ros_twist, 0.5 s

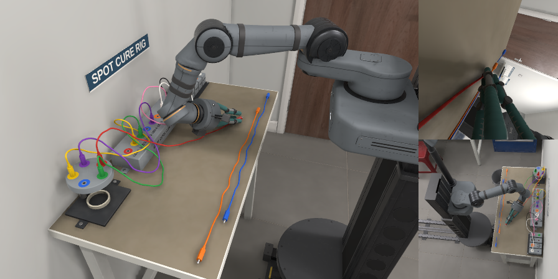R 449 -79 20, -46 -76 -45, 62 -64 45, 16. Base. Camera 234 837 632, 26 -75 -61, -95 -32 -1

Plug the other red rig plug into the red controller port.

twist: {linear: {x: 0.031, y: 0.051, z: 0.120}, angular: {x: 0.38, y: -0.55, z: -0.28}}
gripper: {position: 0.006}
cmd_vel: {linear: {x: 0.000, y: 0.000}, angular: {z: 0.000}}
